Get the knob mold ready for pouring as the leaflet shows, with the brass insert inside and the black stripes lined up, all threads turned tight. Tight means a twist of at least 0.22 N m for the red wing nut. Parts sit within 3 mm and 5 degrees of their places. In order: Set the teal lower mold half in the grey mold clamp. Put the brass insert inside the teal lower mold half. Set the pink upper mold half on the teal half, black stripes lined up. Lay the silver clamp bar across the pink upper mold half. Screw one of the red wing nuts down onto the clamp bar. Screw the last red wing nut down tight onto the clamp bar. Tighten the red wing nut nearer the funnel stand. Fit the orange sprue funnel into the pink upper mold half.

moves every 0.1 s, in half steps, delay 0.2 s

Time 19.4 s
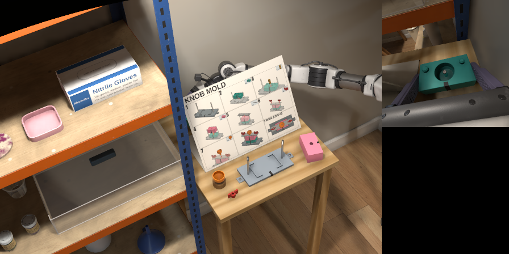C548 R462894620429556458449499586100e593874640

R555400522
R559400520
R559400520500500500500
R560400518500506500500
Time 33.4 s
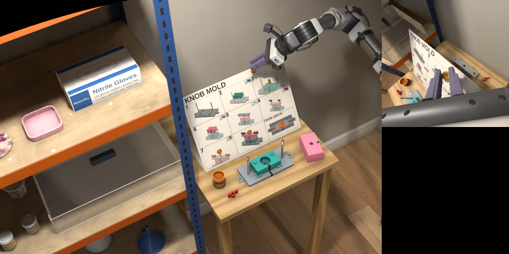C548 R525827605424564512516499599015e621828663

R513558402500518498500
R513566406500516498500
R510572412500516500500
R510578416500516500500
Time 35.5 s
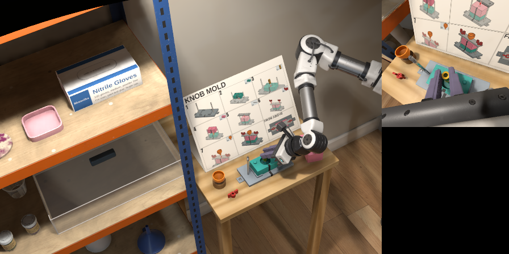C548 R531884554432565535546499589015e577824621

R500512500
R500512500
R500512500
R500512500
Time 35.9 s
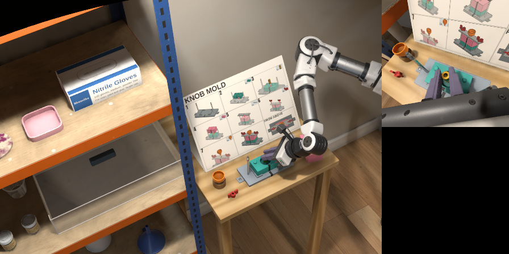C548 R531887554433565535546499589015e577826620

R500512500
R500510500
R500510500
R500508500
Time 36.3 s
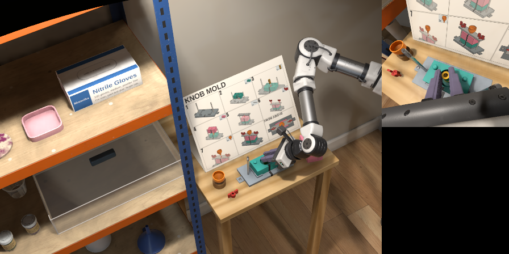C548 R531889554433565535546499589015e576827620

hold
hold
R500500502500500500512
hold
hold
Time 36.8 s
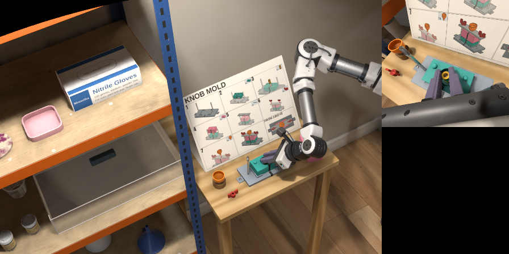C548 R531891554433565535546499589015e576828620

hold
hold
R506486492500496500500
R515462480498490500500
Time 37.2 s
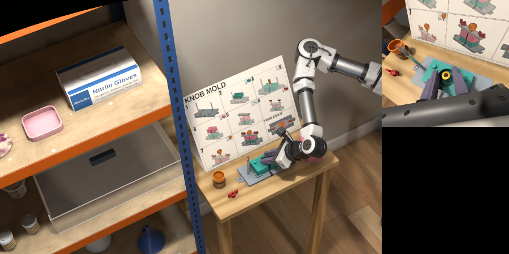C548 R531891554433565535546499589027e576828620

R519436467498472498500
R519416457498452496524
R523408465498434494500
R532408487498424494540
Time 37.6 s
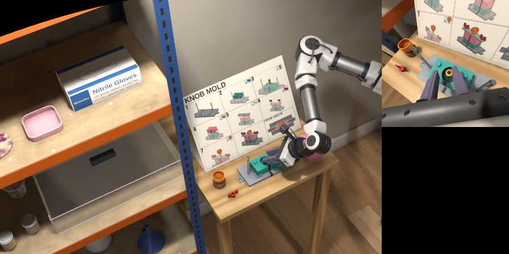C548 R533884550430566529537500593027e578824621

R542422513498420494540
R549440533498418494535
R553460547500420494500
R553474553500422494500
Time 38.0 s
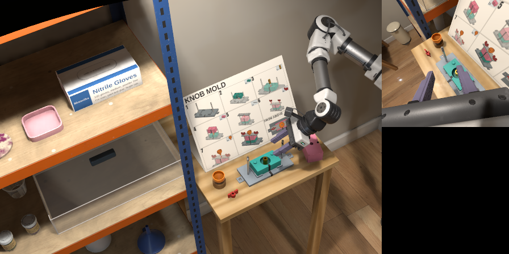C548 R540866547428569492488499599054e594817641

R555486554500424494500
R554496556500426496500
R556508558500424496500
R560524562502422496500
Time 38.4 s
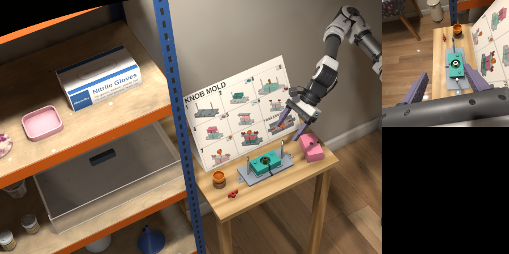C548 R551859557446572457437499578074e621829664

R562542562502420496500e538616509
R564562558504418496500
R561578548504420496500
R551588529504430498500
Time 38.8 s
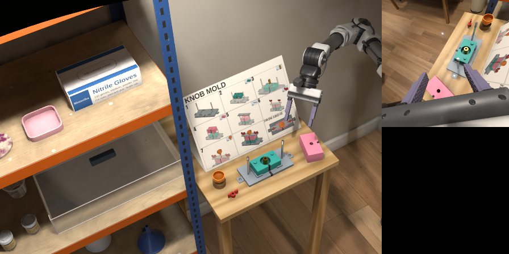C548 R563863570476574437406499535074e634851670

R538586513504446498500
R524566501504468498500
R512542494502486498500
R504520494
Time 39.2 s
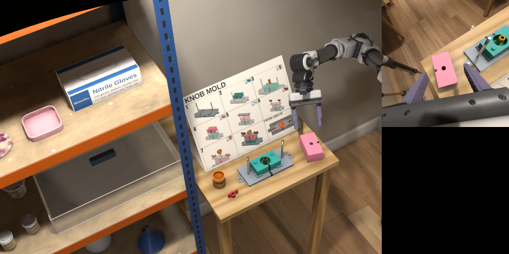C548 R574880576508576435401499487074e635866667

R500508498
hold
hold
R502524486502502500500
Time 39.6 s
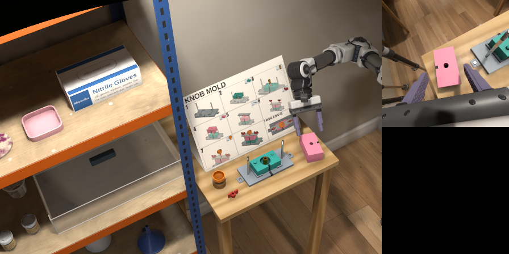C548 R575885575513576436402500481074e634869667

R505548474502502502500
R505558470
R503548478
R502530488
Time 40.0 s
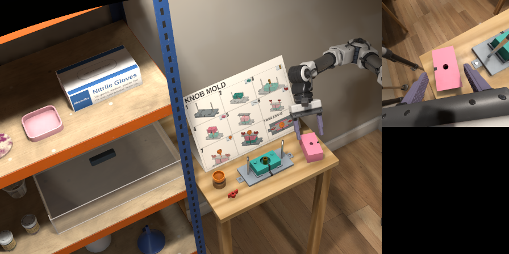C548 R576890573512577437402500481074e634871666

hold
hold
R500498500500500500470
hold
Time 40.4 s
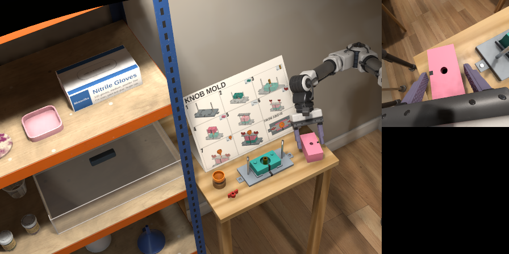C548 R576897570511577437402499482074e634875665

hold
hold
hold
hold
hold
